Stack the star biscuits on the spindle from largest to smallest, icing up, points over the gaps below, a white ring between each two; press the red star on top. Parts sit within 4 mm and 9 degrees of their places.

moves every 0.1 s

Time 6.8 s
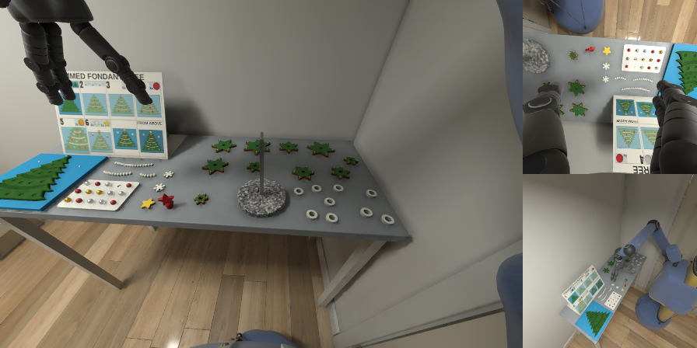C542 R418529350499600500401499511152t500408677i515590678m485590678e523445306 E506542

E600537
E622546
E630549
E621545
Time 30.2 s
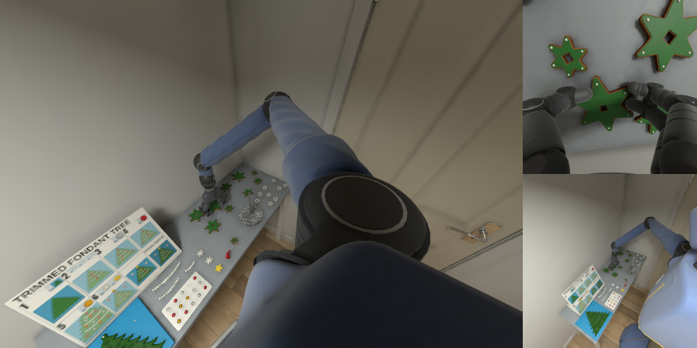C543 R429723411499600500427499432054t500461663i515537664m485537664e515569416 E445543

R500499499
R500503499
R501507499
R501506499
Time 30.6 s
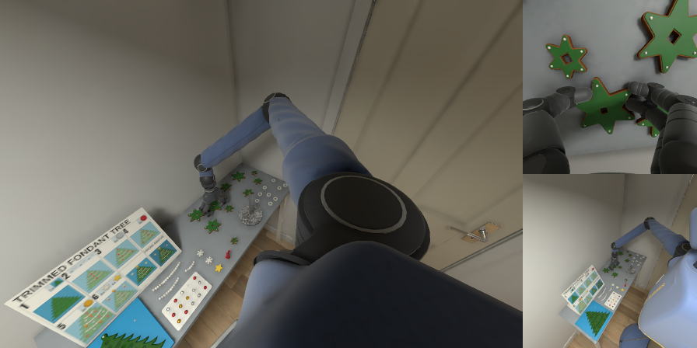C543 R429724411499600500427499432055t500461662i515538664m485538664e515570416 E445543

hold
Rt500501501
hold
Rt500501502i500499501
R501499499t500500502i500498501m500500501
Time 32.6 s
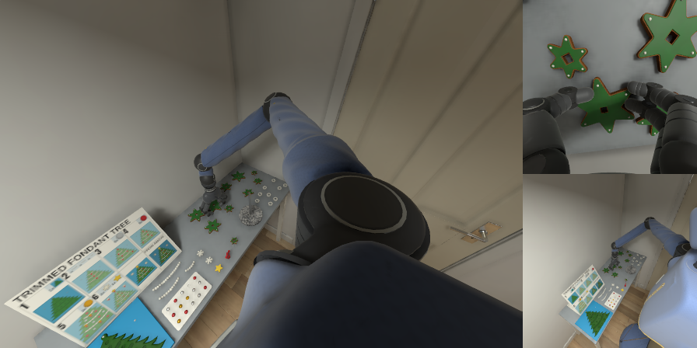C543 R429724411499600499427499432051t500463662i515537665m485536664e515570416 E445543

Ri500498499
R501496499m500498499
R501495499i500498499
R500493499i500498499
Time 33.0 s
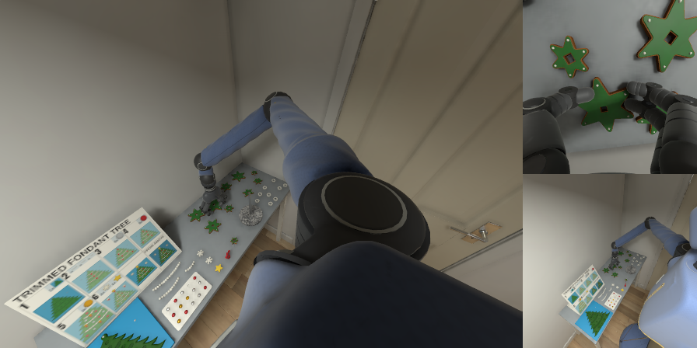C543 R430722411499600500427499432049t500464662i515535664m485535664e516569416 E445543

R500493499t500502499i500498499m500498499
R504490500500503500500t500503499i500498499m500497499e504494501
R510486501501507500500t500504498i500497498
R523482506501512500500t500505498m500496498
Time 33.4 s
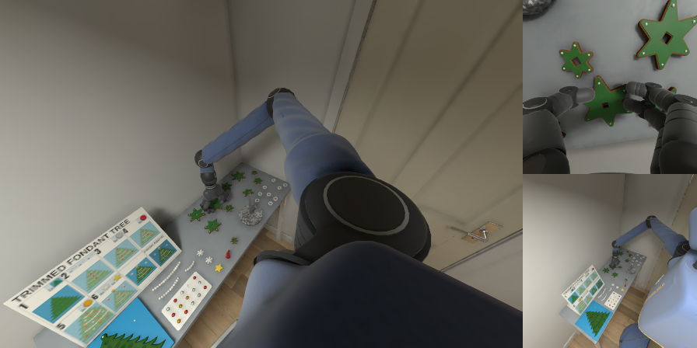C543 R432717412499600500422499437045t500466661i515533662m485533663e519566417 E445543

R538482512500518500500t500504498i500497498m500497498
R549485516500523500500t500503498i500497499m500497498
R552488518501526500500t500501498i500497498m500498498e551495498
R553491519501528500500t500504499m500498499
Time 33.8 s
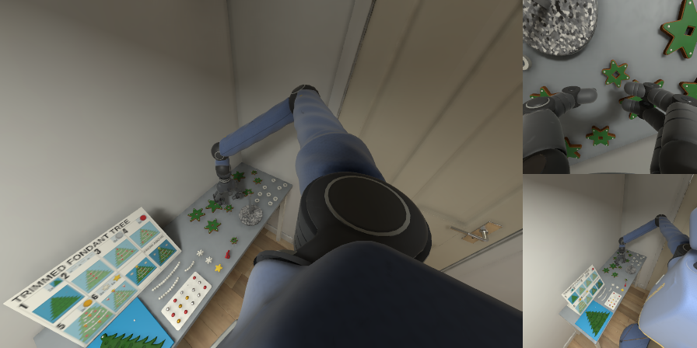C543 R450712418499600501407499463039t500469659i515531661m485531661e540563417 E445543

R548493519501528500500t500501500i500497499m500497499
R530496511501518499500i500498499m500498499
Rt500502499i500496499m500496499
Rt500501500i500499500m500498500
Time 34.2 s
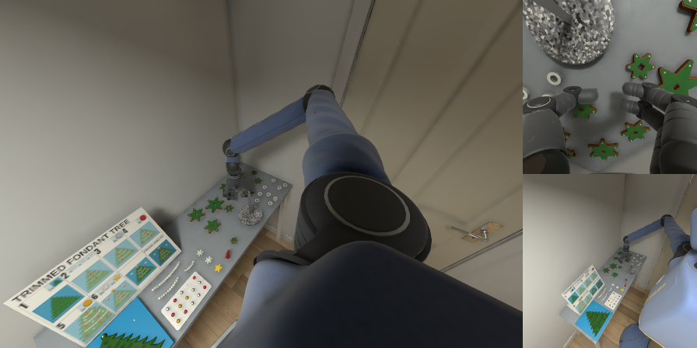C543 R463711424499600503401500489033t500472658i515527659m485527660e552563415 E445543

R500498499500500500500m500499500 B500500500
R501498499t500502499i500498500m500498499
R497498497500498500500t500499500i500500501m500500501
R490498494500496500500t500495502i500505503m500506503
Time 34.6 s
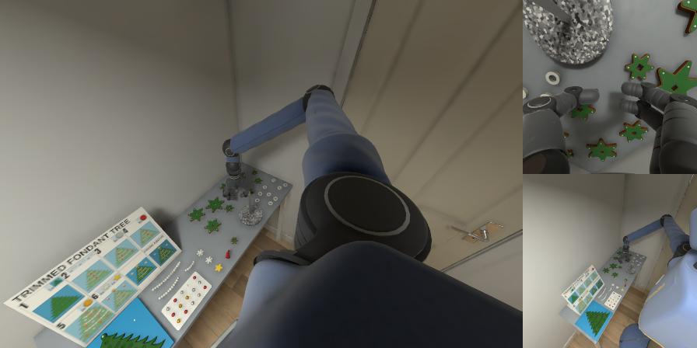C543 R462711423499600502401500487032t500472658i515526660m485526660e552563415 E445543

R478496490500490500500t500490505i500511505m500511505
R466495487500483500500t500491503i500510504m500510504
R455492484499476500500
R452490482499473499500m500503501e451497504
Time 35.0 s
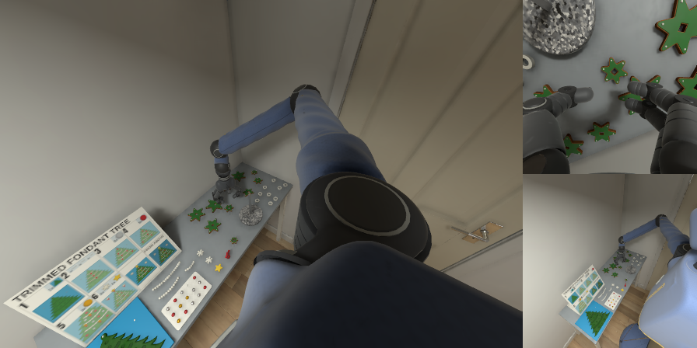C543 R447709418499600501408499460052t500463662i515537664m485537664e541563416 E445543

R454491481499474499500e450494503
R461493483499478500500
R473498489500484500500
R486502494500491500500
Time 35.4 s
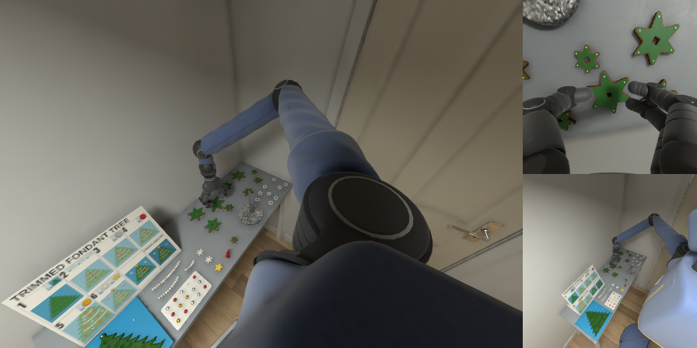C543 R433705413500600500422500437053t500462662i515537664m485537665e524559417 E445543

R495505496500496500500
hold
hold
hold
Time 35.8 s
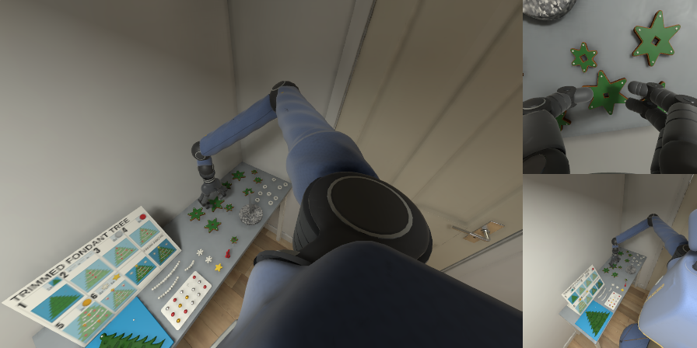C543 R431707412500600500425500434053t500462662i515537664m485537665e521560417 E445543

R500505499e495502499
R500514499e491505499
R499522499
R501527498
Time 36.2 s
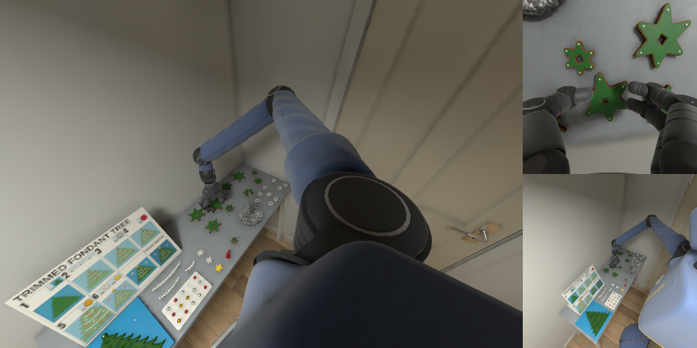C543 R431716412500600500425500434053t500462662i515537664m485537665e518564417 E445543

R501520499500500501500
R501514498
R500506499
hold
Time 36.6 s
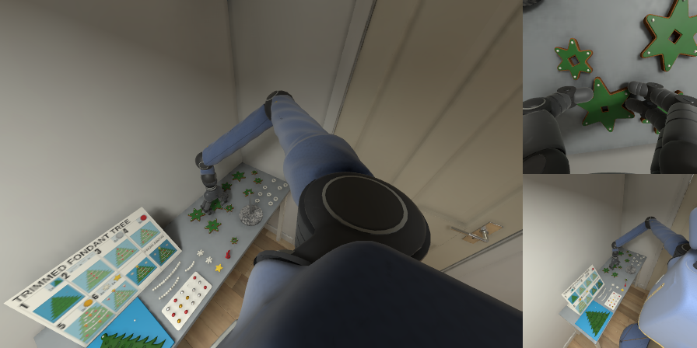C543 R431722412499600500425499434053t500462662i515537664m485537665e517568416 E445543

hold
hold
R500502498
R501505499
R501504499
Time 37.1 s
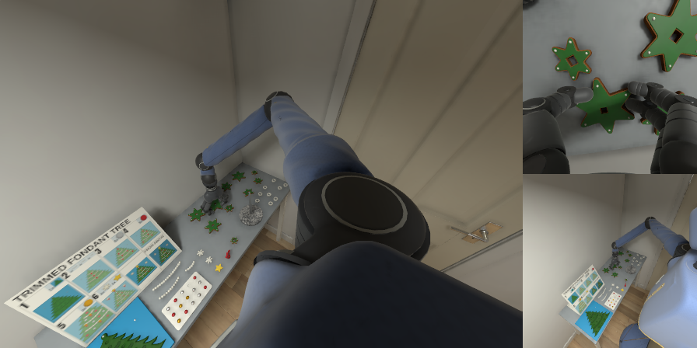C543 R431723412499600500425499434053t500462662i515537664m485537665e517569416 E445543

hold
hold
R501498499
R501496499m500499500
hold
